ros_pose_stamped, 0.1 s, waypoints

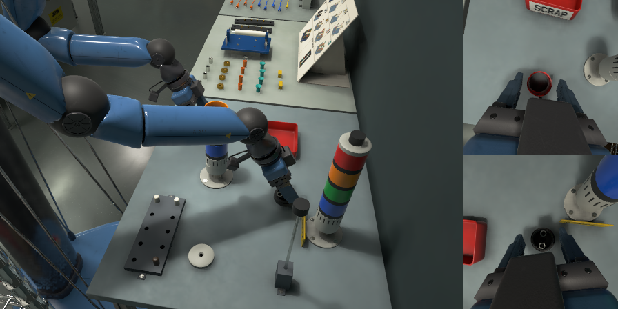R 646 7 872, 47 10 -87, 21 -98 0, 68. L 406 227 886, 48 -2 -88, -4 -100 0, 68. Base. Camera 544 -560 1503, -5 72 -69, 100 9 2
right_pose: {position: {x: 0.6464, y: 0.0075, z: 0.8715}, orientation: {x: -0.963, y: -0.104, z: -0.249, w: 0.026}}
right_gripper: {position: 0.0682}
left_pose: {position: {x: 0.4064, y: 0.2271, z: 0.8862}, orientation: {x: 0.968, y: -0.021, z: 0.249, w: 0.006}}
left_gripper: {position: 0.0684}
base: {forward: 0.0000, left: 0.0000, turn_left: 0.000}

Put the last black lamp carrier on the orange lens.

right_pose: {position: {x: 0.6465, y: 0.0067, z: 0.8506}, orientation: {x: -0.963, y: -0.104, z: -0.249, w: 0.026}}
left_pose: {position: {x: 0.4075, y: 0.2273, z: 0.8866}, orientation: {x: 0.968, y: -0.021, z: 0.248, w: 0.006}}
base: {forward: 0.0005, left: -0.0005, turn_left: 0.000}
